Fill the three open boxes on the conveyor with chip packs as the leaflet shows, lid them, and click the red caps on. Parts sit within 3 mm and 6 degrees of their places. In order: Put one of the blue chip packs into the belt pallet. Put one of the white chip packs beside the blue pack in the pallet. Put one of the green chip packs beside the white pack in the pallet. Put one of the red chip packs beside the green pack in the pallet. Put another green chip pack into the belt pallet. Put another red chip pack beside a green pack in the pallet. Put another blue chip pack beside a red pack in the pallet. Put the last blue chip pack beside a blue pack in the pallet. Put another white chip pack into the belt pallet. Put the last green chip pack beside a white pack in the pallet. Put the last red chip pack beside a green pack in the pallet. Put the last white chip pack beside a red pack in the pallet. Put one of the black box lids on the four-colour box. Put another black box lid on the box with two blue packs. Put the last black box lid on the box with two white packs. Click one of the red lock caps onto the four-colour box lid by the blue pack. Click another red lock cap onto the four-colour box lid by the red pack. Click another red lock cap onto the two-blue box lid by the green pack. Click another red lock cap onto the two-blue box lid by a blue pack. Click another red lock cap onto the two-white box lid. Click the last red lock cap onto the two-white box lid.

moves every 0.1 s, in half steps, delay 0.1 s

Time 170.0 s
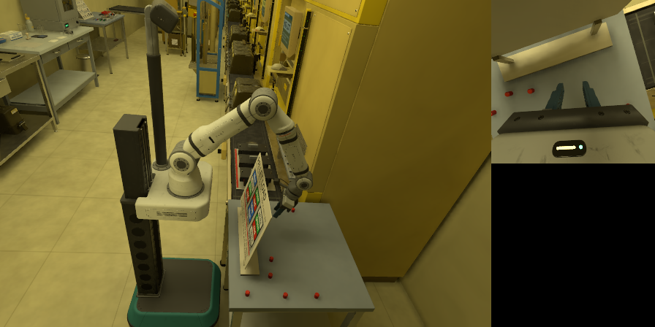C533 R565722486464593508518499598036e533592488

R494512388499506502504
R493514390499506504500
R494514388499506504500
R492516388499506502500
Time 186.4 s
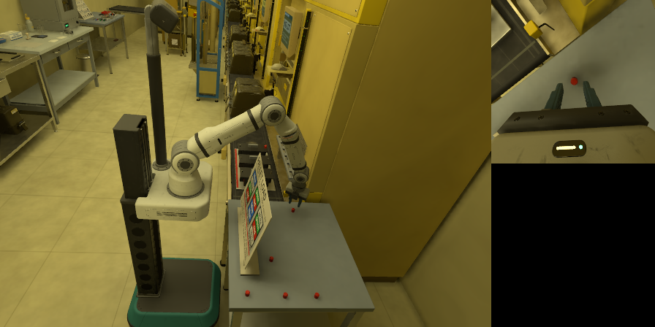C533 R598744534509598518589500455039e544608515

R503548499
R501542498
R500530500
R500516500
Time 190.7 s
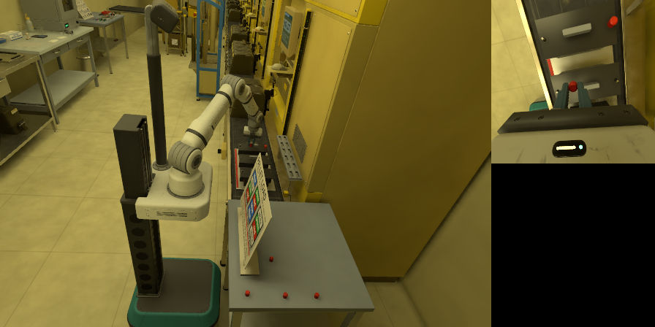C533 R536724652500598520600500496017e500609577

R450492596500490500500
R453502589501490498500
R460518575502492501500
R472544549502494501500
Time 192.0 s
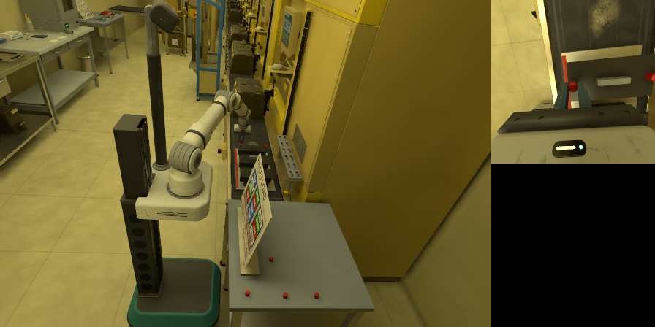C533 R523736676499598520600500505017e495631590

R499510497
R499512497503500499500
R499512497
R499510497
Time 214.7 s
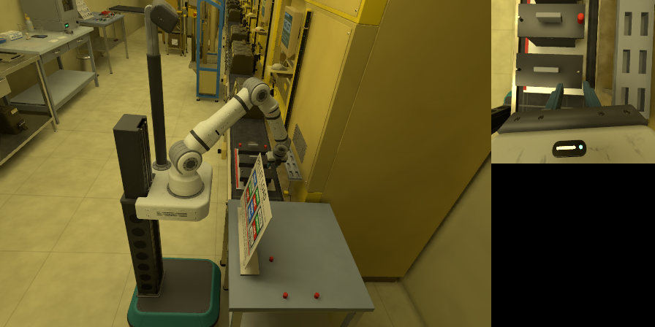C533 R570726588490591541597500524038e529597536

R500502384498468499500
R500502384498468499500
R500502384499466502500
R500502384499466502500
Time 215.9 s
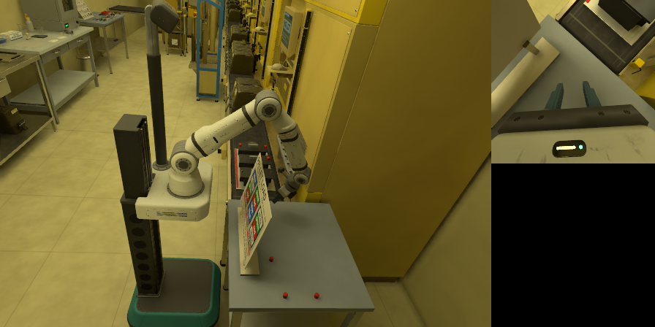C533 R570727519467591526561499579038e538596502

R502502383498466499500
R502502383498468499500
R503504381498468499500
R503504381497466501500
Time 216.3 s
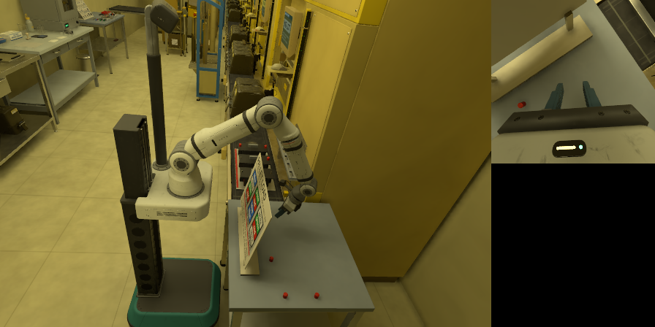C533 R570728495462591518541499591038e539598491

R505502382498466499500
R505502382498466499500
R505502382498468499500
R505502382498468499500
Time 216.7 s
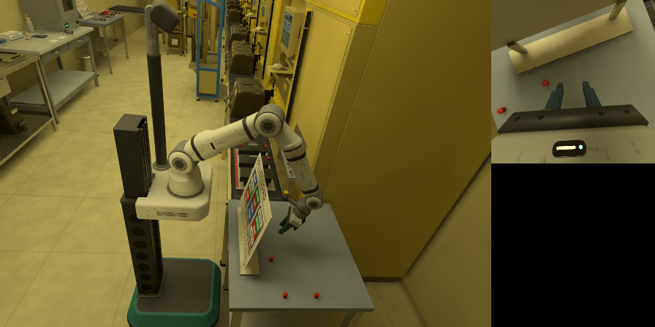C533 R571728471459591509518499598038e539601480

R505504382498466499500
R505504382498466499500
R505502382498466499500
R505502382498466499500
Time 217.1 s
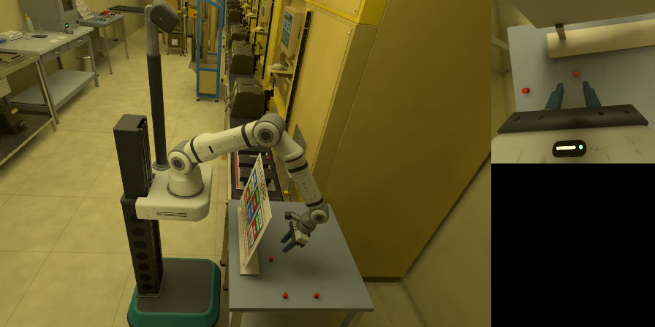C533 R571729443459591498492499600038e538606467

R505504382498468499500
R506508384498468499500
R507516393499470497500
R506536419499476497500
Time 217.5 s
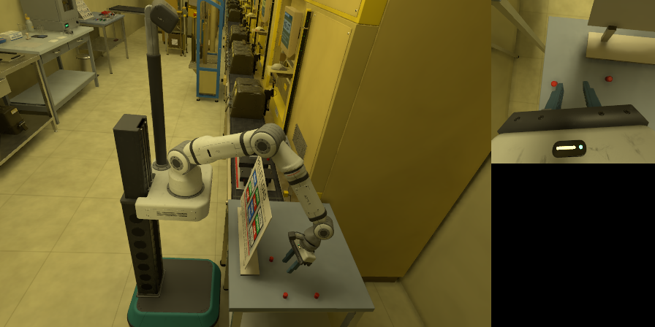C533 R572729423460591490472499596038e537610460

R504554446498484499500
R505558472
R504546489
R501524498
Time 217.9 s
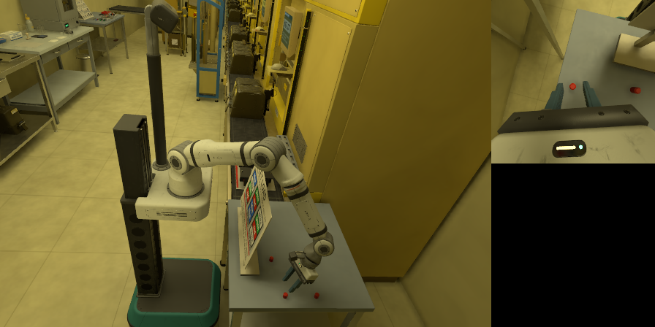C533 R573740410462591485461499592038e539621453

R502508501
hold
hold
R500512500
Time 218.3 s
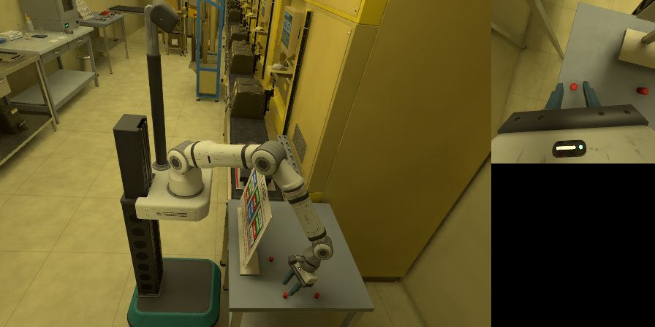C533 R573742410462591484461500592038e540622453

R499526502
R501542503498498499500
R502546501
R502540501
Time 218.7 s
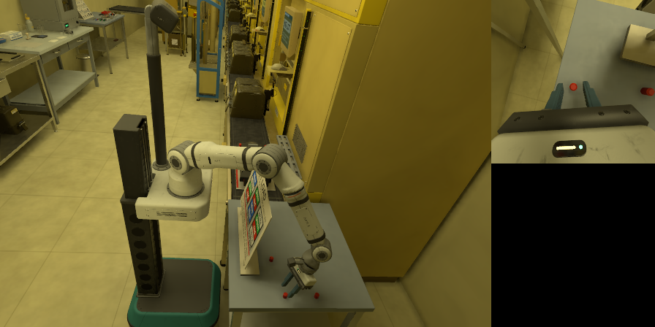C533 R573748410462591483460500592038e542627452

R502528501501500498500
R502514501
R500504500
hold
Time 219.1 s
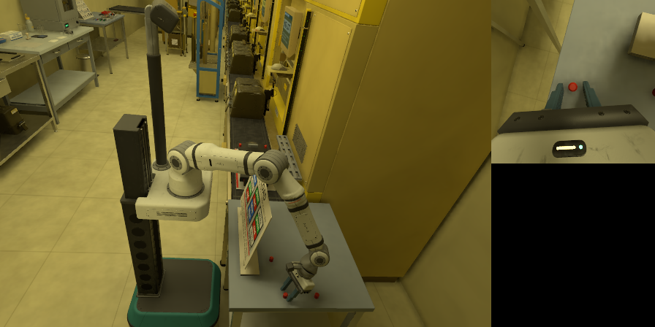C533 R574753410463591484460500592038e542630451

R498500499500500500470
hold
R500500500
hold
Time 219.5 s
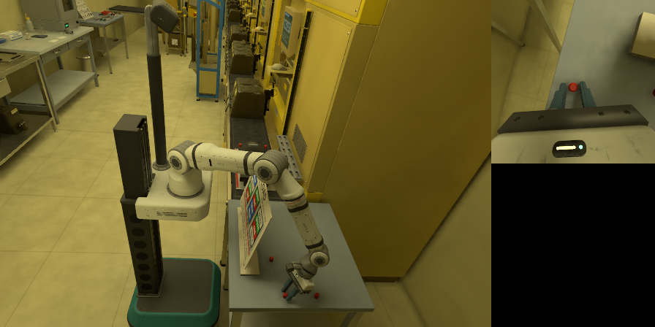C533 R573753410463591484460500592018e542630451

hold
hold
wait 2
R500480500
R499458502
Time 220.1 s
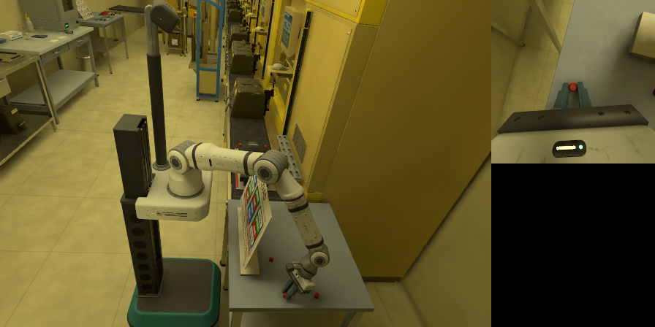C533 R573752410463591484460500592017e542629452

R498432510500502500500
R494422526499504502500
R492430553499508502500
R488450581499512502500
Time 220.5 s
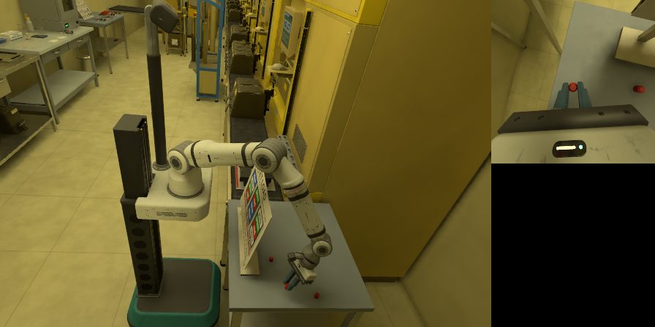C533 R573738415463591484463501593017e539617456

R485472599499514504500
R483484609500514504500
R482492613500516504500
R482492613500516504500
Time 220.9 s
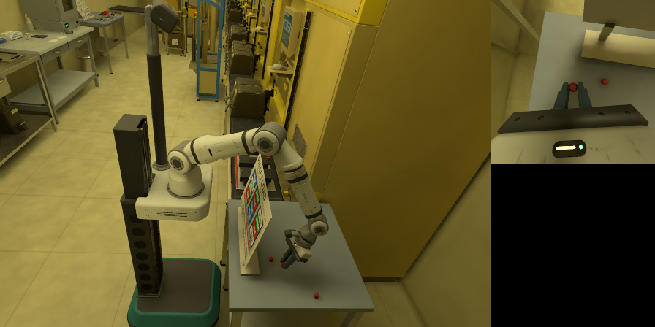C533 R569734437459590487472501596017e539608467

R482492613500516504500
R482492613500516504500
R484492614500516504500
R484492614500516504500
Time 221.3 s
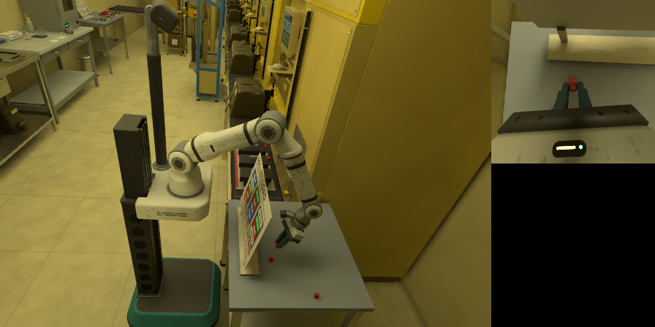C533 R566732460455589491483501598017e540604479

R484492614501516503500
R482492613501518503500
R482492613501518503500
R484492614500516504500
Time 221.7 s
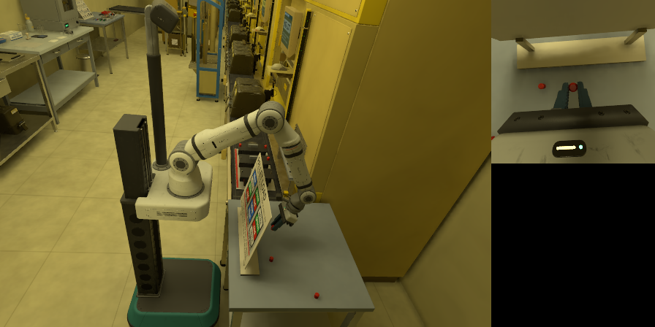C533 R562730483453588497494501600017e540600491

R484492614500516504500
R484492614501514503500
R485492612501512503500
R482492613501510503500
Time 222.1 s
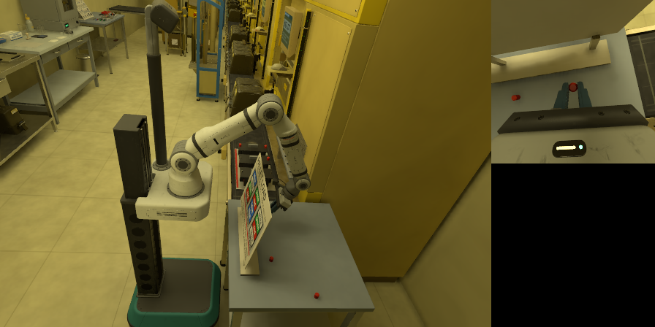C533 R558729507451587501504501600017e539598504

R480494612
R478494612
R477494609503496499500
R475494608503492499500
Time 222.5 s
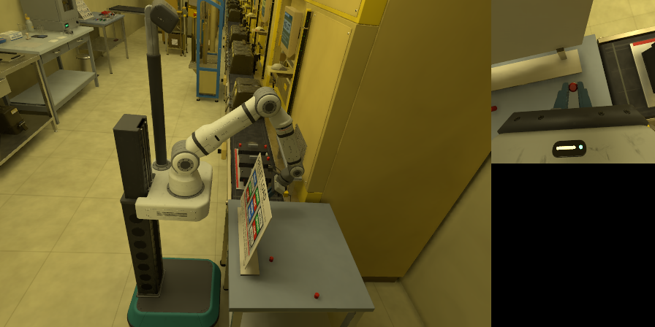C533 R554727529450587502505501600017e536597518

R473496608501488498500
R473496608501486498500
R473496608501484498500
R471496607501484498500
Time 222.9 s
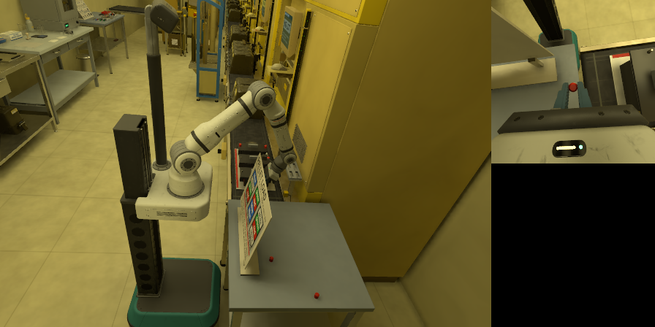C533 R548727552451587497495501600017e531597533

R471496607501488498500
R471494607501490496500
R473494608
R473494609503502499500
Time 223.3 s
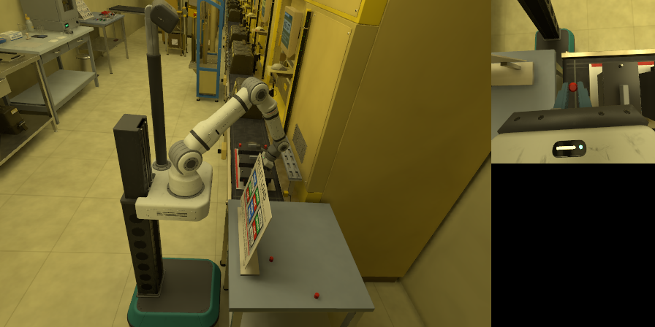C533 R542725574454588493488501599017e525598546

R471494609503510499500
R471492609501516496500
R472492611501524496500
R472492611501530496500
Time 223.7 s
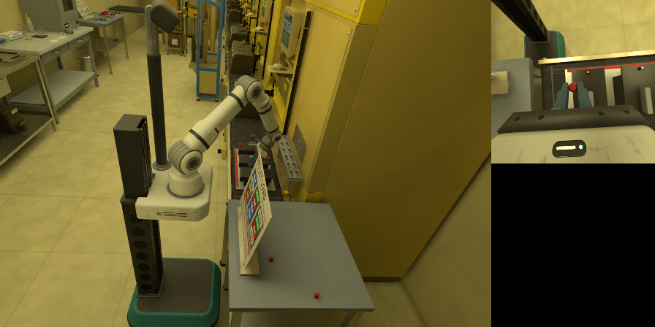C533 R536724597455589498498501600017e519600556

R474492612501536496500
R474490612500538496500
R474490612500538496500
R474494610500538496500
